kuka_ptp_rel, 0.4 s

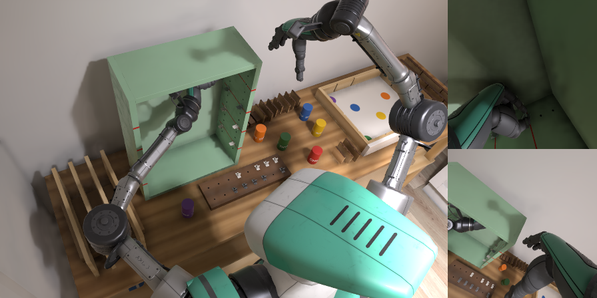R joints 156 37 -91 77 -78 103 -138, 467 -170 557, 0 0 -100, 100 0 0, 96, tips 15 -12 123, 21 106 124, 4 106 125, -13 107 122, -28 104 102. L joints 104 30 -90 87 146 9 46, 649 -101 400, 5 -98 21, -100 -3 7, 2, tips 15 -34 124, 16 -57 126, 6 -44 68, -10 -41 61, -22 -40 55. Torso joints 193. Base. Camera -32 327 1126, 47 -34 -81, -46 -88 10

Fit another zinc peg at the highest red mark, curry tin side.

R: PTP_REL {A1 0.00, A2 0.07, A3 0.01, A4 0.04, A5 0.00, A6 0.00, A7 -0.01}
L: PTP_REL {A1 0.56, A2 -0.19, A3 -0.84, A4 0.40, A5 1.10, A6 1.04, A7 0.34}
L: GRIP(0.4)
